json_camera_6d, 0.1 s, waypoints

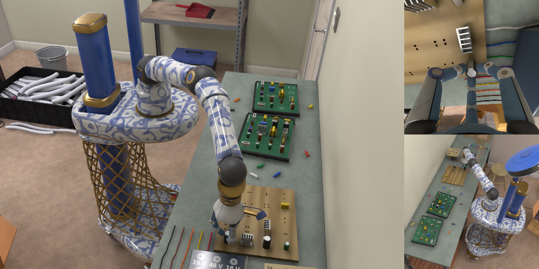R 76 295 1080, -1 79 61, -75 40 -53, 19, tips 0 -18 146, 16 9 146, -14 8 146. Base. Camera 940, 0 -79 -61
{"arm": {"position": [0.076, 0.295, 1.080], "rotation": [0.661, 0.459, -0.594, -0.751, 0.397, -0.528], "gripper": 0.019, "thumb": [0.000, -0.018, 0.146], "index": [0.016, 0.009, 0.146], "middle": [-0.014, 0.008, 0.146]}, "base": [0.000, 0.000, 0.000]}

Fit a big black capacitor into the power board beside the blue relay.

{"arm": {"position": [0.076, 0.289, 1.074], "rotation": [0.666, 0.454, -0.592, -0.746, 0.400, -0.532], "gripper": 0.004, "thumb": [0.000, -0.010, 0.143], "index": [0.006, 0.003, 0.142], "middle": [-0.004, 0.003, 0.141]}, "base": [0.000, 0.000, 0.000]}
